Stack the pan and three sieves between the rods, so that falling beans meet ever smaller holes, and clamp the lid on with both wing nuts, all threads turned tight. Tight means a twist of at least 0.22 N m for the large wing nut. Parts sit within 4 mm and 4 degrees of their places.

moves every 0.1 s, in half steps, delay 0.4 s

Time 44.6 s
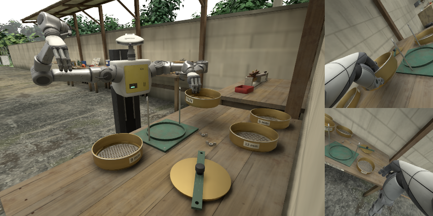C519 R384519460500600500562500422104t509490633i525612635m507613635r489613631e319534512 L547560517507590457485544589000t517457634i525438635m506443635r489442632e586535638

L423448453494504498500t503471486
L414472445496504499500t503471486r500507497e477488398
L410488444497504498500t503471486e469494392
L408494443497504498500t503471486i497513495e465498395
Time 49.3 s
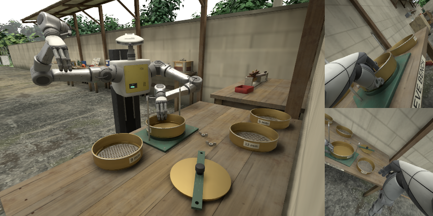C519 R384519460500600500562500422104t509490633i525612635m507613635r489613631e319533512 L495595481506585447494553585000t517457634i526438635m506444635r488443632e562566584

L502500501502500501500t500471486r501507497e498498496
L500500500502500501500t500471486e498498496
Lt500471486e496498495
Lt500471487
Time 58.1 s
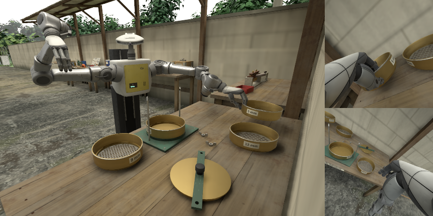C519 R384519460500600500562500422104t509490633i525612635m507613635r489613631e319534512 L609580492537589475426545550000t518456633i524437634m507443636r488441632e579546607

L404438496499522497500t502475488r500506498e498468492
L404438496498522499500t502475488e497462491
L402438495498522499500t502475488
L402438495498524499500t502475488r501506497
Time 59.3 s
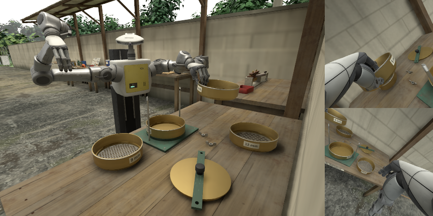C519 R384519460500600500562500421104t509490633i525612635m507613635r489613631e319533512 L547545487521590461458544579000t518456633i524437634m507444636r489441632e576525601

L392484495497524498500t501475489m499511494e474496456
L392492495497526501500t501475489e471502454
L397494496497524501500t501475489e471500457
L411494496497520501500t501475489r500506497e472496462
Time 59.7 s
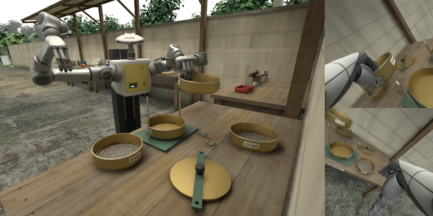C519 R384519460500600500562500421104t509490633i525612635m507613635r489613631e319533512 L525537485514590458472544585000t518456633i524437634m507444636r489441631e571519593

L427494497496518499500t501475489
L451496501497512501500t501475489i498512496m498512493
L472496503497508501500t501475489
L488496504t501475489
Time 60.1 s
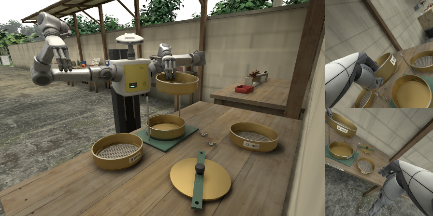C519 R384519460500600500562500422104t509490633i525612635m507613635r489613631e319533512 L503537483506590456487544589000t518456633i524437634m508444636r489441632e565518584

Lt501475489i499512495
L501494503t501475489r500505498
L501494503497500498500t501475489
L501496503494500498500t501475489
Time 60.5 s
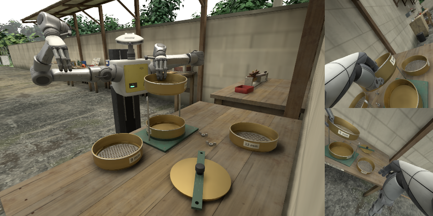C519 R384519460500600500562500422104t509490633i525612635m507613635r489613631e319533512 L495537483503590456493544589000t517456633i524437635m507444635r489442631e563518581

L501502503492500497500t500475489
L499510502488500497500t500475489
L500532500483500493500t500475489
L499554497477500492500t500475489
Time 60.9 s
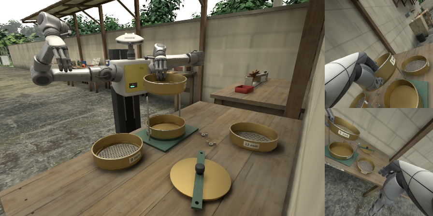C519 R384519460500600500562500422104t509490633i525612635m507613635r489613631e319533512 L495537482503589455493545589000t517456633i524437634m507444635r489442631e563519581

L501576498482500495500t500476489i499511496e505580496
L502590501489500498500t500475489e504576498
L499598504t500476489
L498598503t500476489
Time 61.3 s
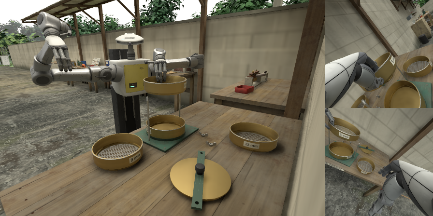C519 R384519460500600500562500422104t509490633i525612635m507613635r489613631e319533512 L495544481507584446495554584000t517456633i524437634m507444635r489442631e564528580

L501590503t500476489r500506497e497572505
L499582504t500476489m498512492
L499564504t500476489
L501550503t500476490
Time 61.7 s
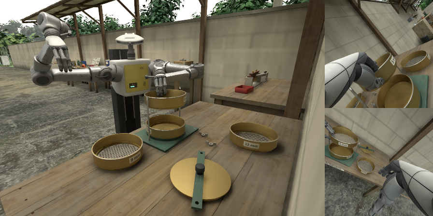C519 R384519460500600500562500422104t509490633i525612635m507613635r489613631e319533512 L495564481508582444495557582000t517456633i524437634m507444635r489442632e564545580

L501532503t500475489m499512493r501505498
L499520504t500476489
L499508504t500475489e497502498
L501502506t499476489e498498499
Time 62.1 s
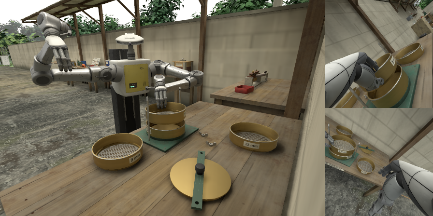C519 R384519460500600500562500422104t509490633i525612635m507613635r489613631e319533512 L495580481507582444495557582000t517457633i524437634m506444635r488442631e563556582

L500498507t499476489
L499498509t499476489
L499496509t499476489
L500496507498500499500t499476490
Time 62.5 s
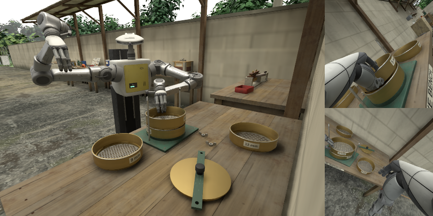C519 R384519460500600500562500422104t509490633i525612635m507613635r489613631e319533512 L495584481508582444495557582000t517457633i524438634m503445635r489442631e563558582

L499498504500500500500t499476490
L499498502502500501500t498476490
L500498500503500499500t498476490
L502498501t498476490
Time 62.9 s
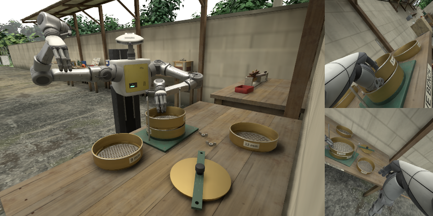C519 R384519460500600500562500422104t509490633i525612635m507613635r489613631e319533512 L495584482507583444495556582000t517457633i524437634m503445635r489443631e563558582

Lt498476489
Lt498476489
Lt498476489m502512492
Lt497476490
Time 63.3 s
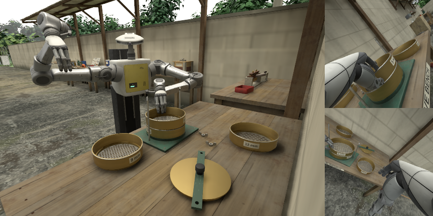C519 R384519460500600500562500422104t509490633i525612635m507613635r489613631e319533512 L495585482507584447495554584000t517457633i524438634m503445635r489443631e563557582

R501498503t500501500i500499500m500498500r500498500 L501498503502500501500t498482493i499508497m502511494r500504498
R507506497498496499500t501505501i500495501m500495500r500495500 Lt499494498i500503499m500503498r500501499
R514516490497492498500t501508500i500492500m500492500r500492500 L499498502498500499500t500501500i500499500m499500500r500499500
R527534475493484493500t502510500i500490500m500490500r500490500 Lm498500500
R537550462489476491500t502510500i500490500m500489500r500490500 Lt500501500m499499500r500499500
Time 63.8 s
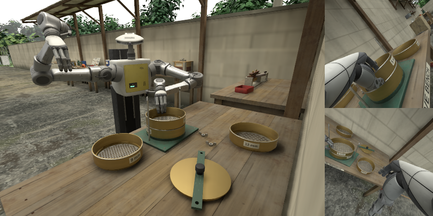C519 R384519460500600500562500422104t509490633i525612635m507612635r489613631e319533512 L495585482506585448495553585000t517457633i524437634m505445635r489442631e563557582

R546562454489472488500t502510500i500490500m500489500r500490500 Li500500499r500499500
R552568448489470488500t502510500i500490500m500489500r500490500 Lt500503500i500498500m499497499r500497500
R553572446488468485500t502510500i500490500m500490500r500489500 Li500497500r500496500
R553572446490468483500t502511500i500490500m500490500r500489500 L501496503m499499500r500498500
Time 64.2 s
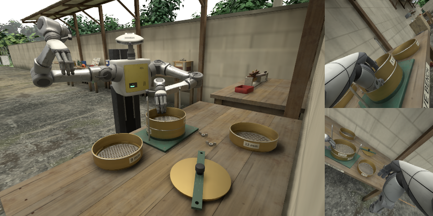C519 R390527454504600496570494429082t511502634i525600636m506601635r489601631e319538511 L495585482507585447495553585004t517459633i524435634m504443636r489441631e563557582

R551572445490468483500t502511501i500489500m500489500r500489500 L501486503t499505500i500495500m500494500r500495500
R552570444490468483500t502510501i500489500m500489500r500489500 L501470503t499508501i500493501m500491500r500492500
R552570444491468482500t501509500i500489500m500489500r500489500 L502446504m502491500r500492500
R551572442493468481500t501503500i500495500m500495500r500495500 L507424504t499503501i500498501e509442497
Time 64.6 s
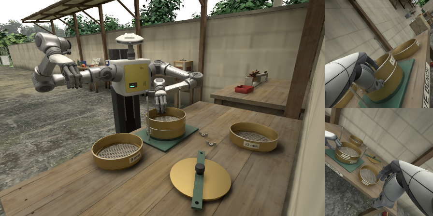C519 R401542442515599492584483448056t513515634i525587636m506587635r489587631e321546509 L495585482507585447495553585009t517461633i524433634m503440635r489438631e563557582

R551570442493468481500t501504500i500497500m500496500r500497500 L514406507502502501500t499503500i500498500m501495500r500496500e513426502
R552572444493470481500t500502499i500497499m500499499 L524398511i500499500m502497500e518420512
R551574450494472484500t501511497i499493498m500496499 L538400516504502501500i501500500e525418527
R544574455496474485500t500502500i500499500m500499500 L550406519506502502500i500502500e528418541
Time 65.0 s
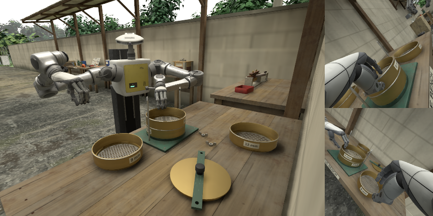C519 R412557430529595492591470470032t514526634i525574636m506574635r489574631e328555502 L495575482507585447495553584024t515469634i524426635m504430635r488430631e564550581

R534568467498480489500t500505499i500498500m500499500 L564420526506504502500e531426557
R523556480499488494500t499496502i501504501m500502501 L575430528509504501500e535438567
R511538491498494496500 L586446534509506501500e534448576
R505524496t499497501 L594466536511506502500
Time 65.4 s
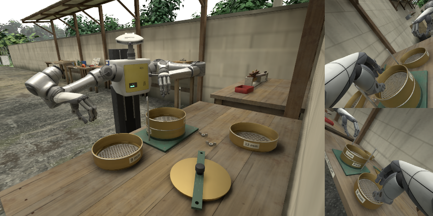C519 R423573418542591497590458491022t516532633i524569634m506571635r489574631e344568493 L503554484505586450496551586028t515471634i525426635m506428635r488427631e569533587

R503512499500498500500 L599478535512506501500
L600482534512506501500
L600484534512506501500
L601484536512504501500
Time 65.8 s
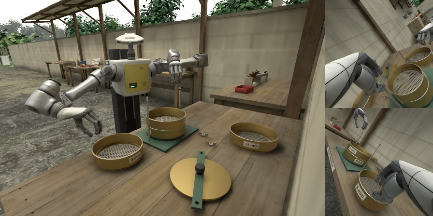C519 R427583415546589499589454497028t515529635i525573635m506573636r489574631e351572491 L521543491503590456499545590027t515471634i525427635m506428635r488427631e577521604

L598484537512504501500e505464561
L598484537512506501500e500464553
L598484534512506501500
L593486534512504501500
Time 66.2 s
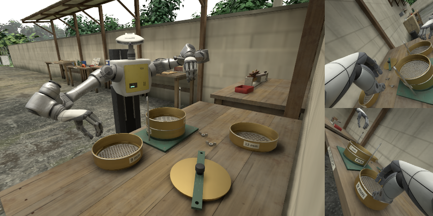C519 R427584414545589499589455498028t515529634i525573635m506573636r489574631e351572490 L542540498500593463503537593027t515471634i524427635m506428635r488427631e581514620

L578488528510504499500
L561490524507504500500
L542492516506502499500
L525496512
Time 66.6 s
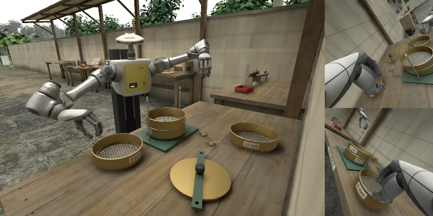C519 R427584414545589499589455498028t515529634i525573635m506573636r489574631e351572490 L563537505498596471506529596027t515471634i524427635m506428635r488427631e581508631

L512498508
L504498505500500500500
hold
hold
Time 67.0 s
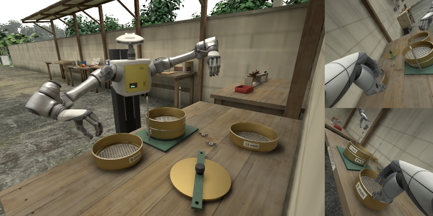C519 R427584414545589499589455498028t515529634i525573635m506573636r489574631e351572490 L573536508498597475508525596027t515471634i524427635m506428635r488427631e581508633

hold
hold
R499494504
hold
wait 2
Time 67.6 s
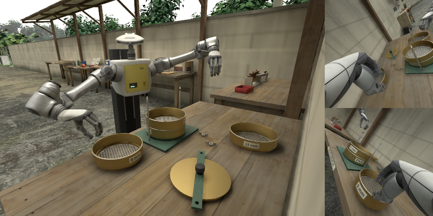C519 R427584414545589499589455498028t515529634i525573635m506573636r489574631e351572490 L573536509498597475508525596027t515471634i524427635m506428635r488427631e581508633

R501506503
R501518503498500499500
R501538503
R499554502t500503500i500498500m500498500r500498500
R501556503t501506500i500495500m500494500r500495500
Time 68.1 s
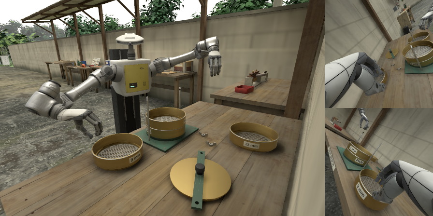C519 R427583415545589499589455498028t515529634i525573635m506573636r489574631e351572490 L573536509498597475508525596027t515471634i524427635m506428635r488427631e581508633

R501548503r500495500
R501532503t501505500i500495500m500494500r500495500
R501518503t501505500i500495500m500494500r500495500
R501506503i500495500m500494500r500495500
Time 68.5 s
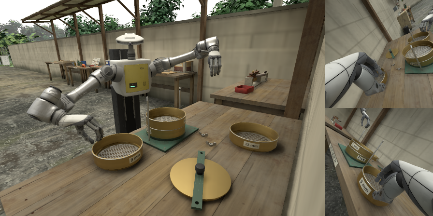C519 R427593414546589499589454498025t515530634i525572635m506572636r489572631e352578492 L573536509498597475508525596027t515471634i524427635m506428635r488427631e581508633

Rt501504500i500495500m500494500r500495500
Rt501504500i499500500m500494500r500495500
R498498503t501504500m500494499r500495500
Rr500495500
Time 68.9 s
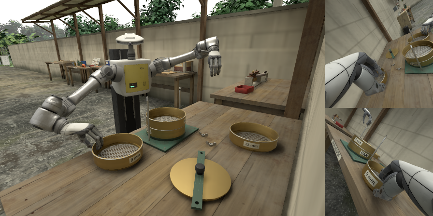C519 R427599414546589499589454498011t516537634i525565636m506564636r489566631e353580493 L573536509498597475508525596027t515471634i524427635m506428635r488427631e581508633

Rt501510497i499491498m500497498r500494500
Rt502521491i499485495m500494496r500495498
Rt503529486i498482493m499491495r500494497
Rt503528486r500494497
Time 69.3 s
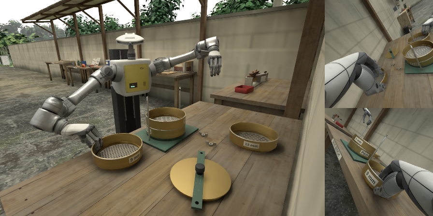C519 R427600415546589499589454498004t517541635i524565636m506558636r489559632e353580493 L573536509498597475508525596027t515471634i524427635m506428635r488427631e581508633

Rt503528487m499491496r500495498
R501494503t503528487
R501484503498502499500t503528487
R502468504t503528487
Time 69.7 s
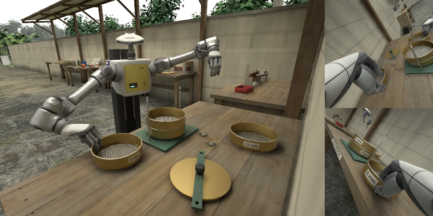C519 R427600415545589499589455498000t517544634i525560635m506556635r489557632e353580493 L573536509498597475508525596027t515471634i524427635m506428635r488427631e581508633

R503442507498500499500t503528486
R504420508t503528486
R506400509t503529486r500493497e496458485
R509392511t502528487e497454483
R511390512t502528487e499452483
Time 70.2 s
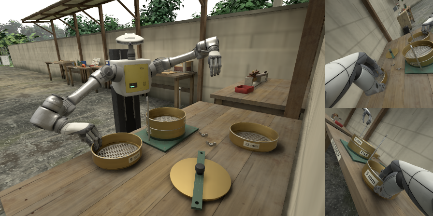C519 R427596415545590499589455497000t517543634i524560635m506556635r489557632e352578492 L573536508498597475508525597027t515471634i524427635m506428635r488427631e581508633

R510392514t502528487
R510392514499498494500t502528487
R512392515t502528487
R514394514499498497500t502528487
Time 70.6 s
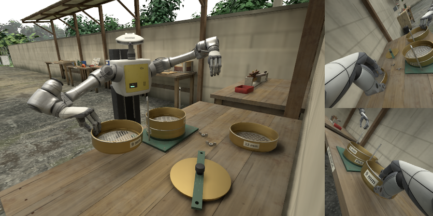C519 R429576416544590499590456497000t517543634i524560635m506556635r488557632e350568489 L573536509498597475508525596027t515471634i524427635m506428635r488427631e581508633

R520396521t502528487m500492496
R534410535t502528487r501493497
R548428551499498497500t502528487
R563454564499496497500t502528487
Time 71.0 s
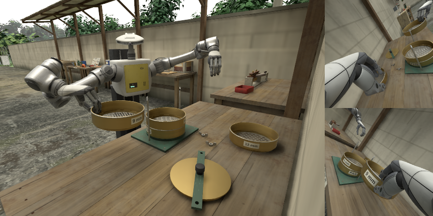C519 R431554418545589499589455498000t517543634i524560635m506556635r488557632e352557485 L573536508498597475508525597027t515471634i524427635m506428635r488427631e581508633

R571478570499494494500t502528487e509508497
R576492573t502528487i498486495
R575494575501496496500t502528487
R575494575499494497500t502528487r500492496
